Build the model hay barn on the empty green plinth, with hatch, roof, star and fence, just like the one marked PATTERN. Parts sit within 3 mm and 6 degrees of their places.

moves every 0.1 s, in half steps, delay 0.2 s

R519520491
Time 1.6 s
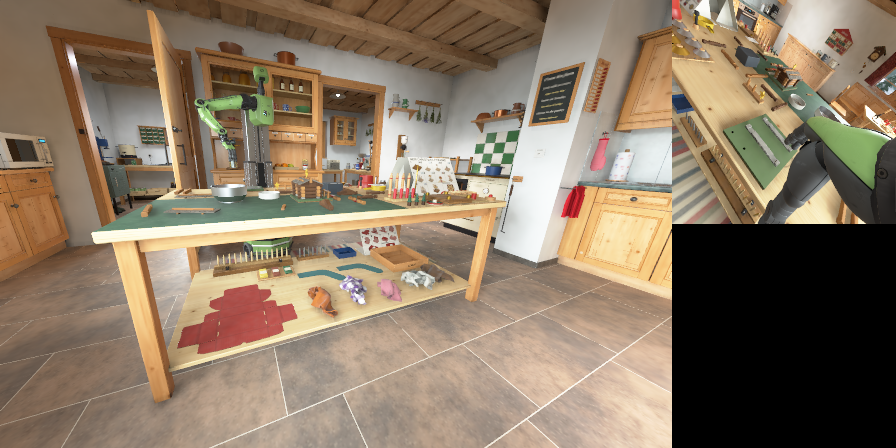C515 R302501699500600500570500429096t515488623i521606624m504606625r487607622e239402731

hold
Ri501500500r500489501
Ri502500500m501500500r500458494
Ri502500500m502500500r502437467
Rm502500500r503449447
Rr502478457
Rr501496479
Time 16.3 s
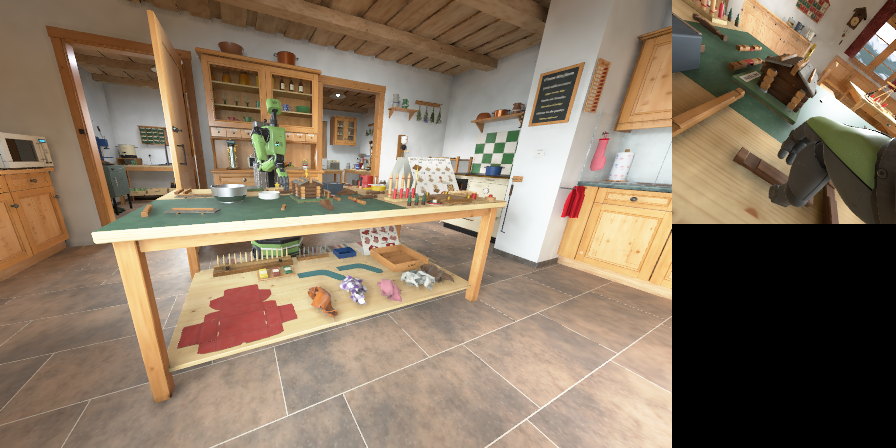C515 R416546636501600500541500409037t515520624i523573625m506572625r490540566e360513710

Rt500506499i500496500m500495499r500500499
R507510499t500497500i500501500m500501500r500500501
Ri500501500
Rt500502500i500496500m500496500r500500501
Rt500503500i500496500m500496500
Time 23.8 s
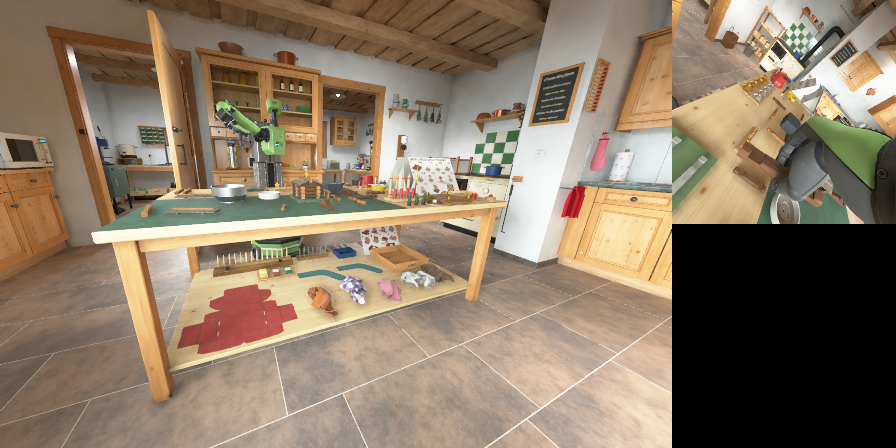C515 R357480635510599491591494541015t516531624i523561626m506561625r490543556e310413686

R520508496513494510500
R517506486508496506500
R518506480
hold
hold
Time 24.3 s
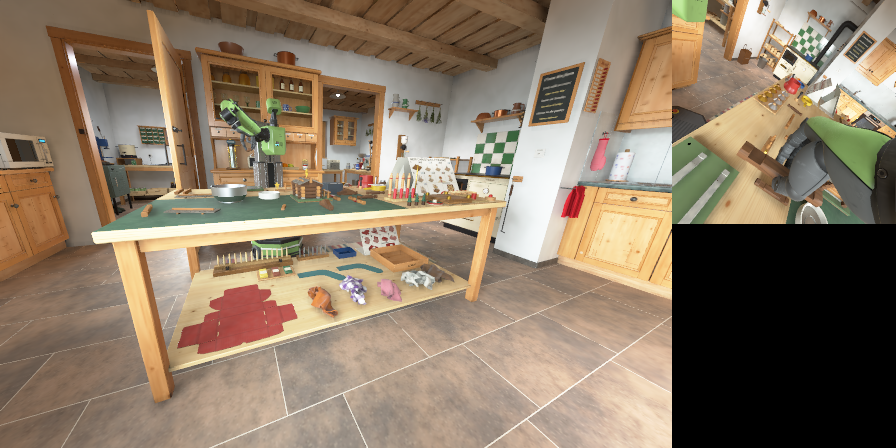C515 R358481640501600501589498545015t516531624i523561626m506561625r490543556e316412685

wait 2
B500500501
B500500502
B497500505
B486500514
B470499527
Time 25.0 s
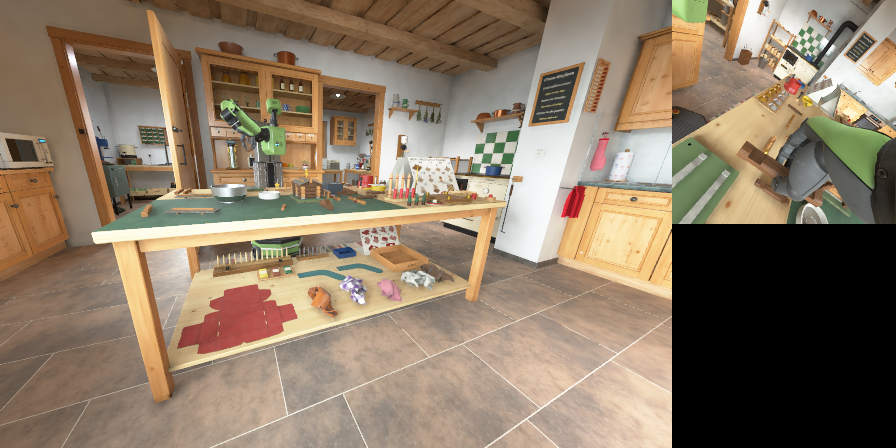C515 R358481640502600502589498545015t516531624i523561626m506561625r490543556e316412685

B455499539
R516500483 B446498547
R517502481 B444498550
B449498547
B460499536
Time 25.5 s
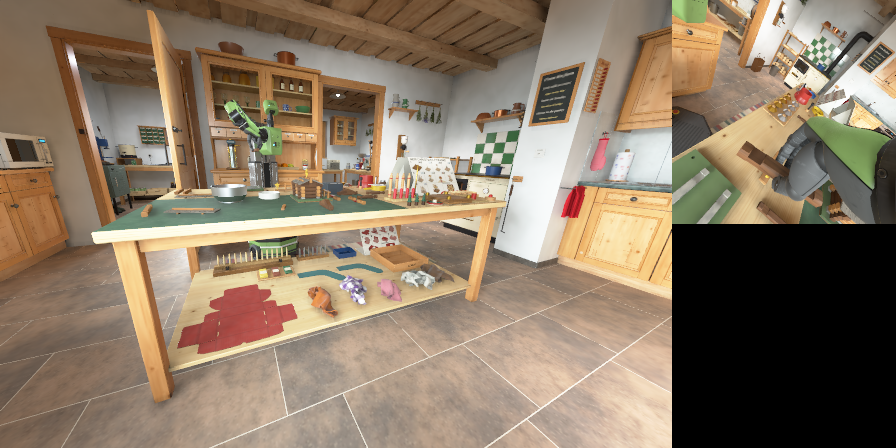C515 R365481656501600502583498556015t516531624i523561626m506561625r490543556e317412692

B476499521
hold
R525508474
hold
hold
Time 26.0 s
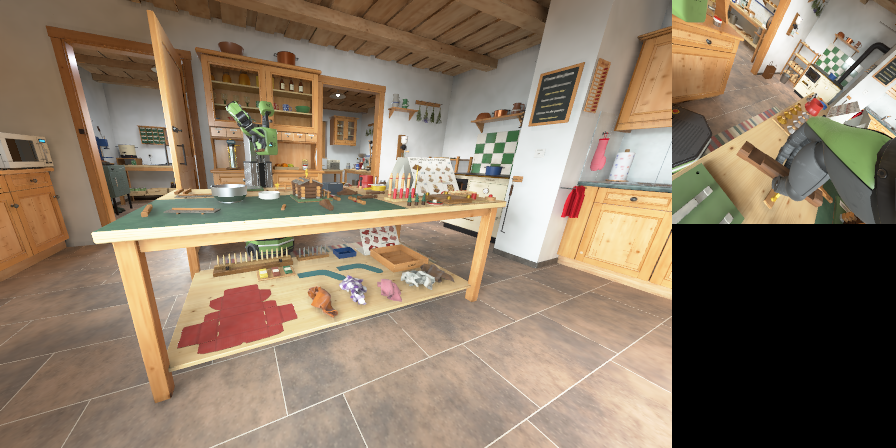C515 R366481667501600502578498563015t516531624i523561626m506561625r490543556e316412701

hold
hold
hold
hold
hold
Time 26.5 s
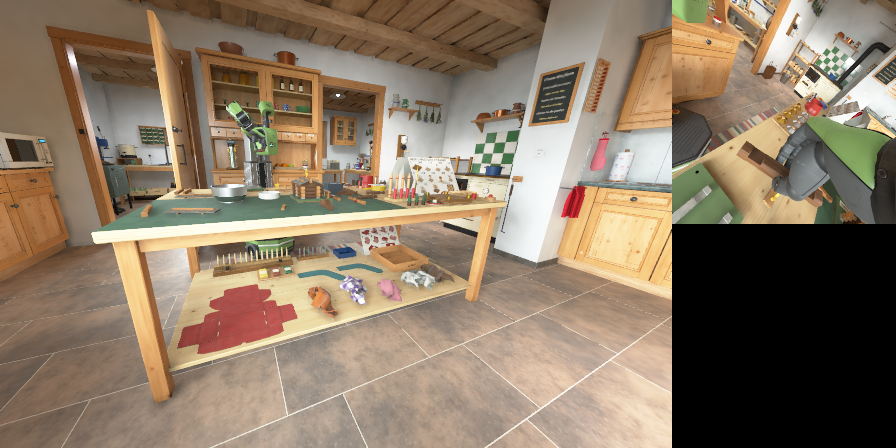C515 R367481666501600502577498563015t516531624i523561626m506561625r490543556e317412701

R522506481
B500500499
B500500491
B500500474
R521506479 B500500455
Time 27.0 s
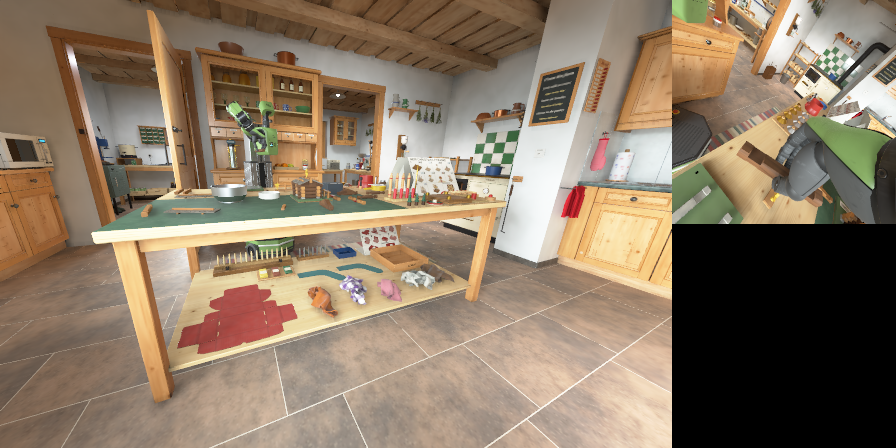C515 R367481666501600502577498563015t516531624i523561626m506561625r490543556e317412701

R517504477 B500500442
B500500439
B500500444
B500500457
B500500476
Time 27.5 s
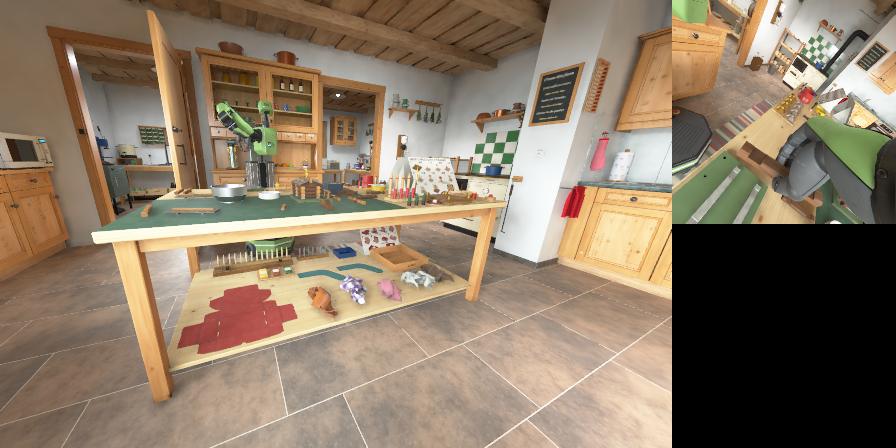C515 R339481662502600502587498549015t516531624i523561626m506561625r490543556e298412704

hold
R522506475
Rt500515495i500492497m500493497
hold
hold
